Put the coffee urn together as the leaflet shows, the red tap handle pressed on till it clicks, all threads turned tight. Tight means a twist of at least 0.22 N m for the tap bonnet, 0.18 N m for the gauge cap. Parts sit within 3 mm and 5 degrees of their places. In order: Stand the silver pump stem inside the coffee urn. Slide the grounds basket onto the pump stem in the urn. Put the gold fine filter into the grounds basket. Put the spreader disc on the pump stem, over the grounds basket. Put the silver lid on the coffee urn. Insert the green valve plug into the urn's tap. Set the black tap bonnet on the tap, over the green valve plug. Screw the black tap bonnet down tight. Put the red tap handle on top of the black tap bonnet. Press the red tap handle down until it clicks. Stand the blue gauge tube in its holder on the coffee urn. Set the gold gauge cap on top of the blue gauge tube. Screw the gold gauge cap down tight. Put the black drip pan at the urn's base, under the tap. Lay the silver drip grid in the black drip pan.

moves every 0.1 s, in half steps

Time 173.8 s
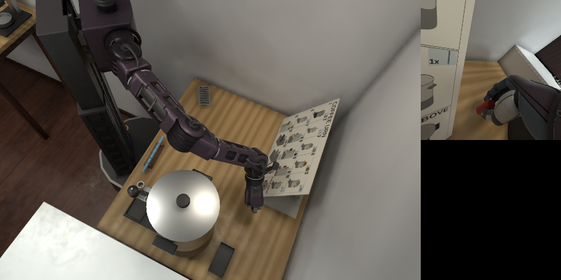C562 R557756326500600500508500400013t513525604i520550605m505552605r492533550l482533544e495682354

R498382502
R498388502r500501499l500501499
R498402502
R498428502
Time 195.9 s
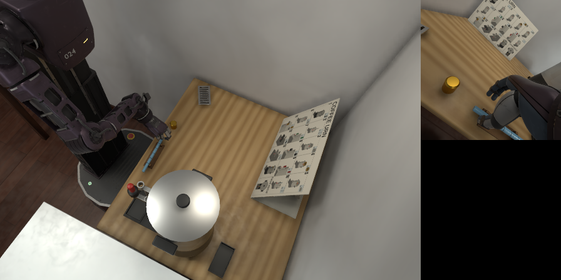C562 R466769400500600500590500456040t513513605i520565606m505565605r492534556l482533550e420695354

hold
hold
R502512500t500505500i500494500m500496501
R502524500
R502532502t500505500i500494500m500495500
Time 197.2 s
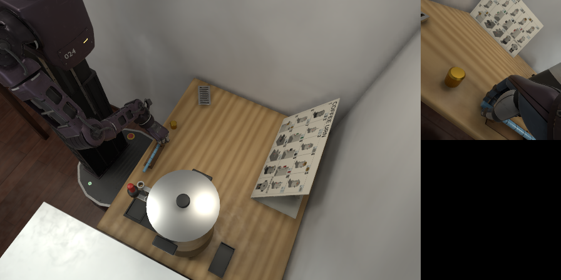C562 R466778399500600500590500456009t513527605i521547606m505549606r492534556l482533550e419697359

Rt501509497i499496498m500496498r500500499l501500499
Rt502517494i498494497m500494496r500500497l501500498
Rt502521493i498491497m500492496
Rr500500497l501500498
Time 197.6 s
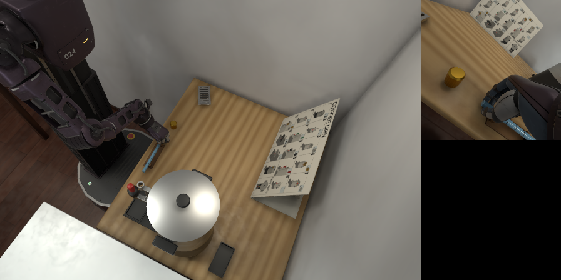C562 R466778399500600500590500456007t513529605i521547606m506549605r492534553l482533549e419697358

Rt502518493i498490496l500500498
Ri497490496m499491496r500500498l500500498
Rr500500498l500500498
hold
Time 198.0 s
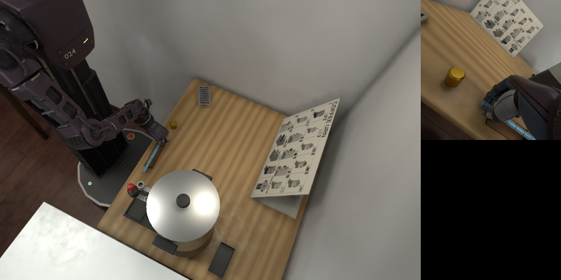C562 R466778399500600500590500456007t513528604i520547606m506548605r492534551l482533546e419697358

R502490502r500500498l500501498
R502470500
R507444492504500498500e509480459
R515420479510500495500r500501498l500501498e510468435
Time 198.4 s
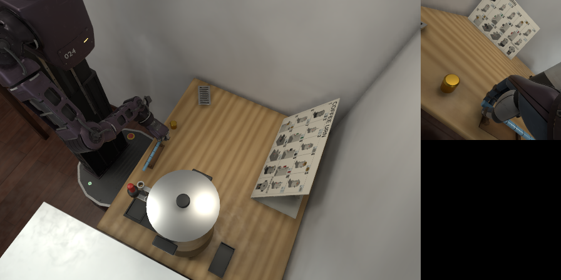C562 R467770398501600502590500456007t513528604i520547606m506548605r492534549l482534544e419696355

R524404468516500495500e507458419
R530398462520500493500e503452416
R531394458520500493500e499448416
R531396458520498493500r500501499e495444422
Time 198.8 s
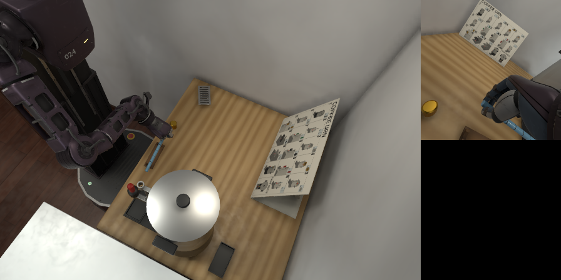C562 R473750391506599515590501456007t513528604i520547606m506548605r492534548l482535543e420686338

R532396460522498493500e491442426
R532396460521500491500e490438433
R531394458521500491500e486438437
R529394458521500491500e482436441
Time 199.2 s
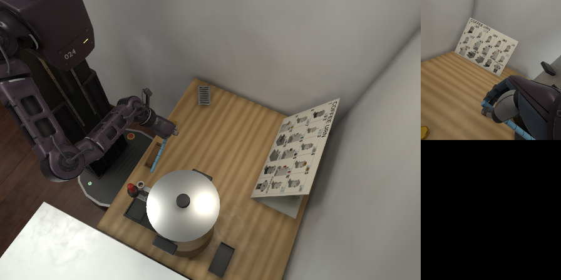C562 R479728382511595529590503457007t513528604i520547606m506548605r492535547l482535543e419674324

R525394458522500493500e478434443
R519394459522500493500e473432448
R513394459521498491500e467432452
R509394459521498491500
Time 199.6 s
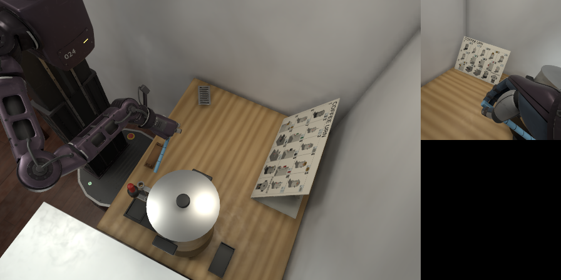C562 R483709375516589542590504457007t513528604i520547606m506548605r492535547l482535543e413661313

R507394459521500491500
R509390459522500493500
R507392459522498493500
R507392459521498491500e454436473
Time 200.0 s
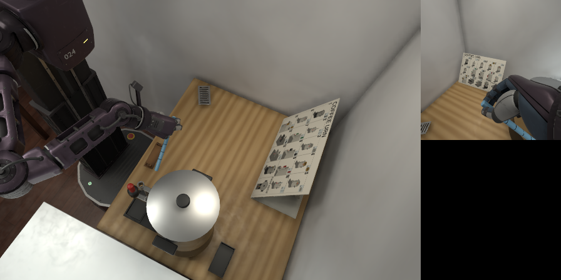C562 R485684366521580557591505459007t513528604i520547606m506548605r492535547l482535543e405648306

R507392457523500491500e457434479
R507394459523500491500
R503402454525500490500
R494420442531498488500
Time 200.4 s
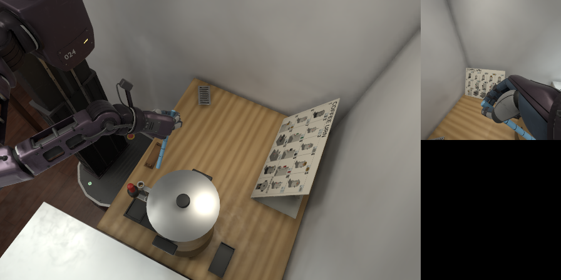C562 R486664357526567569591506460007t513528604i520547606m506548605r492535547l482535543e396637302

R484442435537498488500
R478462429539500486500t503518493i498491496r499501500
R472478432537500486500
R468484432537500486500
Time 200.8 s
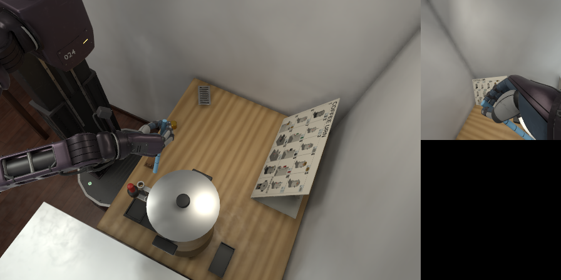C562 R483656344530547583592507462007t513529604i520547605m506548605r491536547l482535543e383637301

R460486434539498484500
R454490437539498484500
R446504435537498484500
R440526438535498486500e449546519
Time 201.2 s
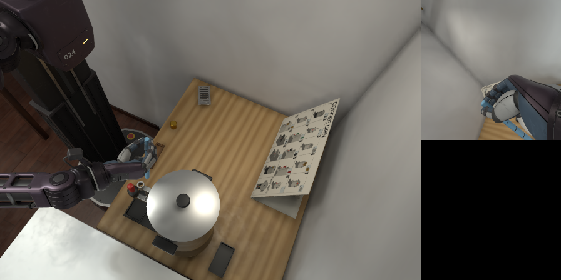C562 R472655328534518592593507465007t513529604i520548605m506548605r491536547l482535543e371645304

R443540447531500486500e457554523
R456542463525500488500e471548520
R471532478518498493500e485538515
R487518491e495522508
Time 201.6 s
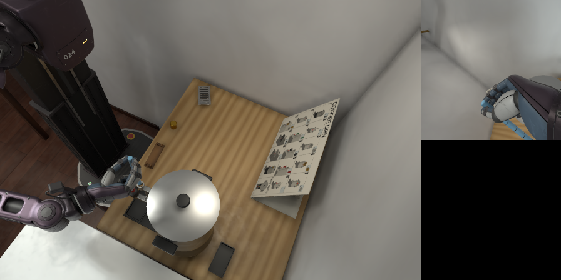C562 R464661321534501594594507466007t513529604i520548605m506548605r491536547l482535543e364654307

R496508500e498516506
R500502504500500500500
hold
Re500508502
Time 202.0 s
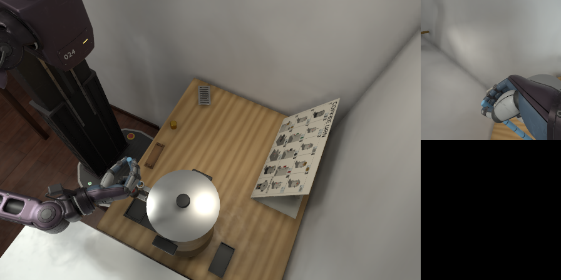C562 R464662321534500594594507466007t513529604i520548605m506548605r491536547l482535543e364656308

hold
hold
Re500508504
hold
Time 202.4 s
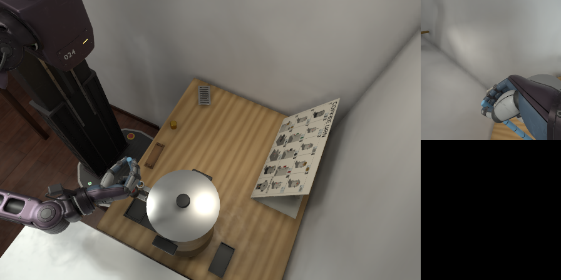C562 R464662321534500594594507466007t513529604i520548605m506548605r491536547l482535543e364658309

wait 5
R500498504
hold
hold
hold
R500500504500500498500
R496502504500500494500
R496502504498500492500e495516508
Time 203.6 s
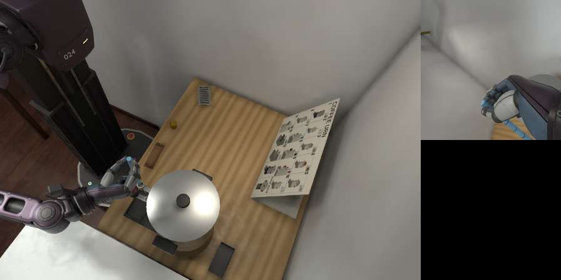C562 R463662321534500594594505466007t513529604i520548605m506548605r491536547l482535543e364659309

Re497516508
R500502504
R500506504e500514506
R500508502t502517494m498491495e500516506
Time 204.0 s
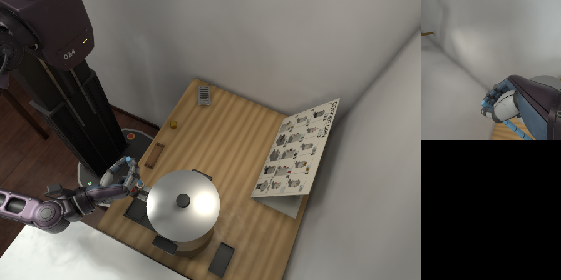C562 R463663321534500594594503466007t513529604i520548605m506548605r491536547l482535543e364661310

R500508502e500516506
R500508502e500514506
R500508502m500493497e500514508
R500498502e500500500
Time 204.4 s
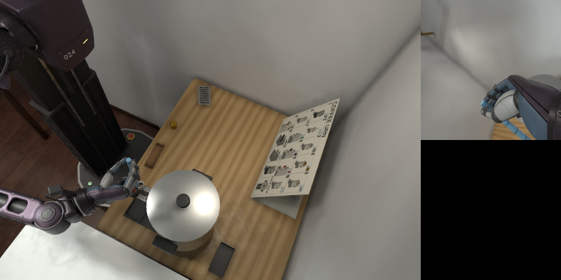C562 R463664321534500594594502466007t514528604i520548605m504548605r491536547l482535543e364664312

Re498492496
R502498502
hold
Rt500518494
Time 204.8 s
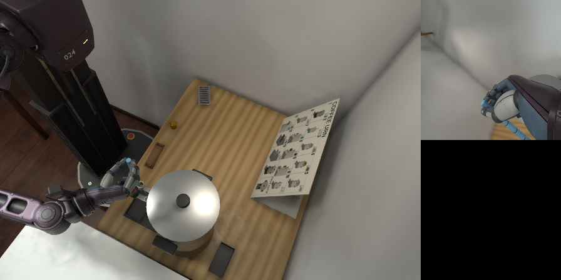C562 R463664321534500594594503466007t514529604i520548605m504548605r491536547l482535543e364663311

hold
hold
R502494502
R502490502
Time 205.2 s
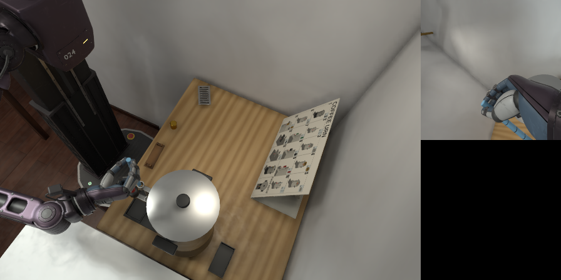C562 R463663321534500594594503466007t513529605i520548605m504548605r491536547l482535543e364663311

R500488502e500508504
R500492502e500512506
Re502512506
hold
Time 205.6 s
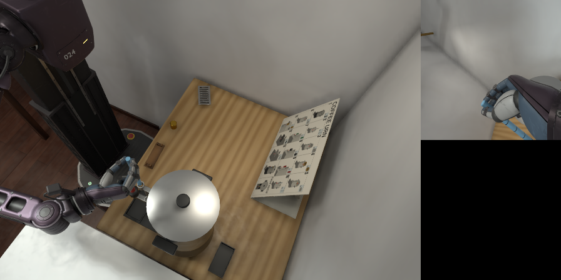C562 R463662321534500594594503466007t513529605i520548605m504548605r491536547l482535543e364665312

hold
hold
hold
R500502504e500512506
R502504504e502518508
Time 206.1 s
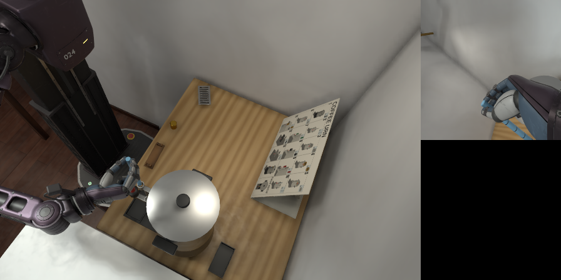C562 R463662321534500594594503466007t513529605i520548605m504548605r491536547l482535543e364666312

R502506502e502518508
R500506502e502514508
R500508502e500514508
R500508504e502516508
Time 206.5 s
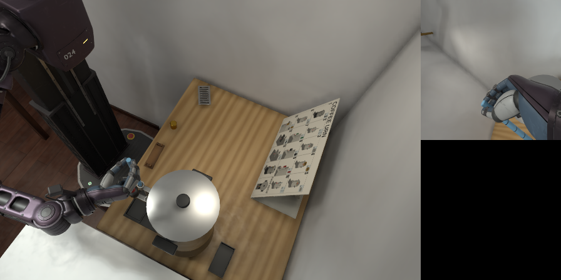C562 R463664321534500594594503466007t513529605i520548605m504548605r491536547l482535543e365669314

R502510504e502516508
Re502512508
R500504502
hold
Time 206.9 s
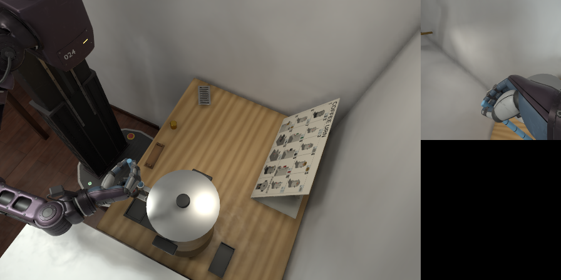C562 R463665321534500594594503466007t513529605i520548605m504548605r491536547l482535543e366671315

R500500502
hold
hold
R500512502
R500528504
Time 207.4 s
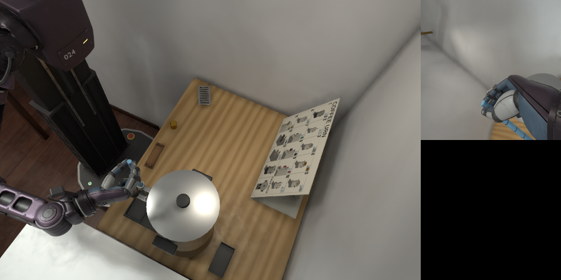C562 R463667321534500594594503466007t513529605i520548605m504548605r491536547l482535543e366672315

R502550504
R502568504
R500580502
R500582504
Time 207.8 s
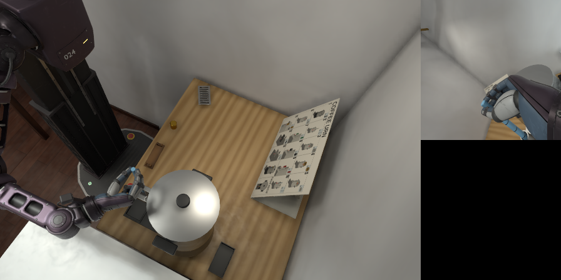C562 R463681321534500594594503466007t513529605i520548605m504548605r491536547l482535543e368678319

R500582504
R500578504
R500568502e517522515
R502550502e515514509
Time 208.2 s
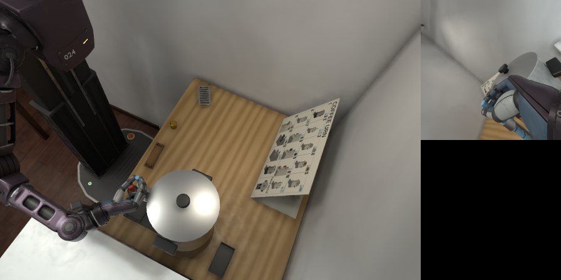C562 R463695321534500594594503466007t513529605i520548605m504548605r491536547l482535543e371685324

R502532502e510508505
R500518504
hold
R500502502
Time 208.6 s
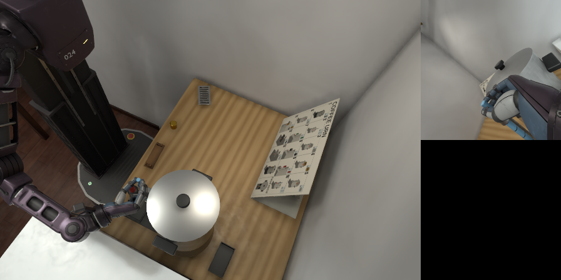C562 R463699321534500594594503466007t513529605i520548605m504548605r491536547l482535543e373686325

hold
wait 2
R500500502
R502502500500502500500
R502506500
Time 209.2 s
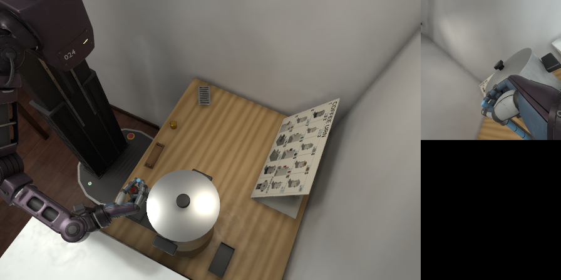C562 R463699321535500594594503465007t513529605i520548605m504548605r491536547l482535543e373686325

R500508502
R500508502
R500508502
R502508502
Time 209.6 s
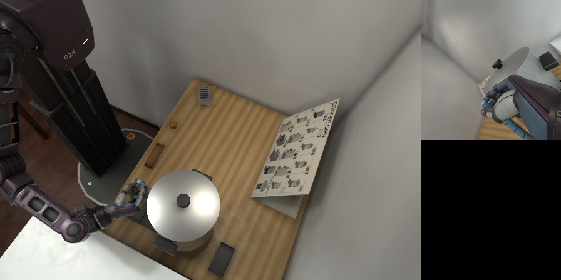C562 R463701321535500594594503465007t513529605i520548605m504548605r491536547l482535543e374687325

R500508504
hold
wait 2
Rt500511496i499495498m500495498
Rt500502500i500499500m500499500
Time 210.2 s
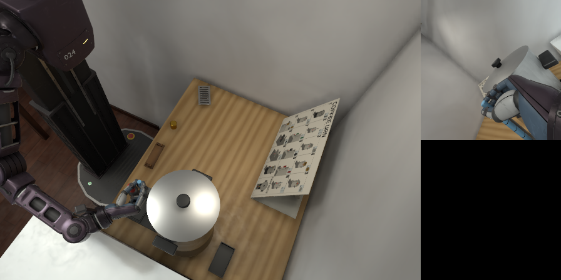C562 R463702321535500594594503465007t513528605i520548605m505548605r491536547l482535543e374687326

Rt500498500i500502500m500502500
R500496502t500497500i500504500m500504500
R498490492t500493500i500509500m500508500r500499501l500500501
R493484480t500491500i500510500m500509500
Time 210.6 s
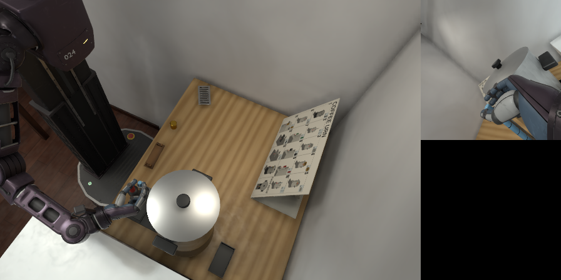C562 R463701320535500594594503465019t512523605i520555606m505554605r491535547l481535543e374687325

R486476465t500495500i500507500r500499505l501498504
R483470457i500503500m501506500r500499504l500499503
R485472459l501499505
R490478471m501500500r501499503
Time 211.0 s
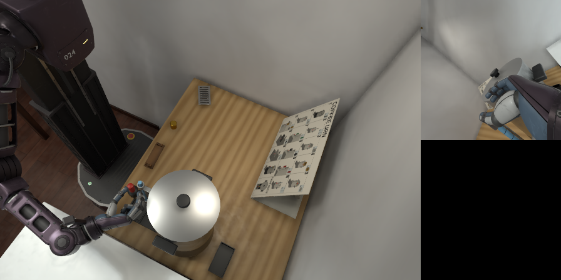C562 R460696312535500594594503465028t512519605i520559606m505560605r491534552l482533547e374683322

R493486482m500499500l501499502
R496492492r500500502l500500501
R498496498r500500502l500500501
hold
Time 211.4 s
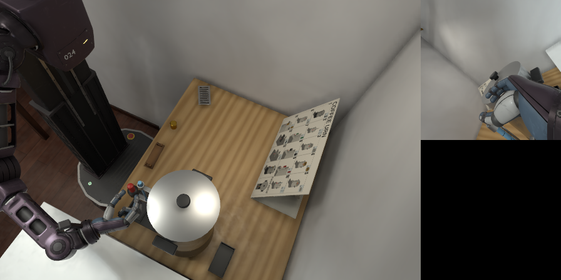C562 R459695309535500594594503465027t512519605i520559606m505559605r492533555l482533550e374682321

Rr500500501
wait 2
Rt500499500i500501500m500499500
Rt500493501i499509502m499492495
Rt500483501i496519501m499484482
Rt500475499i494524498m500479467
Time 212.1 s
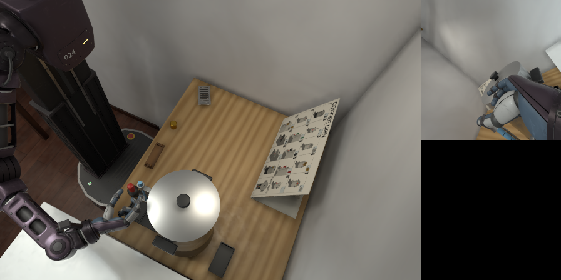C562 R459695309535500594594503465039t512508606i518574607m504545592r492533555l482533550e374682321

Rt501478497i495520496m501487467
Rt500486497i496511497m501496480
Rm500499492
Rm500500496
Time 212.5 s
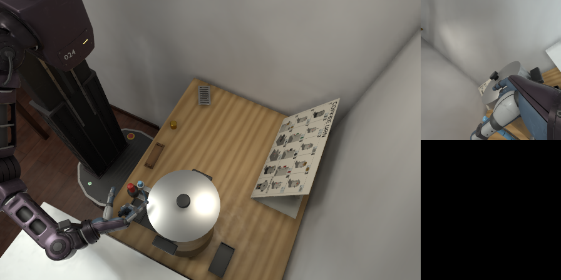C562 R459695309535500594594503465061t512489603i513589604m505537565r492533555l482533550e374682321

Rm500500497
hold
R500498506t500505502i500491502
R495498520494496498500t500512502i500490502
